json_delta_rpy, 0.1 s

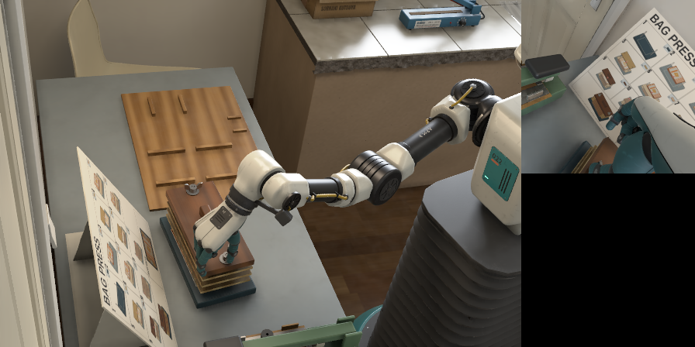R 751 -103 136, -2 0 -100, 99 16 -2, 33, tips 16 13 125, 15 79 125, 6 44 74, -10 40 66, -21 39 59. Base. Camera 1246 706 1251, -43 -61 -67, -87 48 12

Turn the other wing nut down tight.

{"arm": {"position": {"x": -2.6, "y": 2.5, "z": 0.7}, "grip": 0.18}}
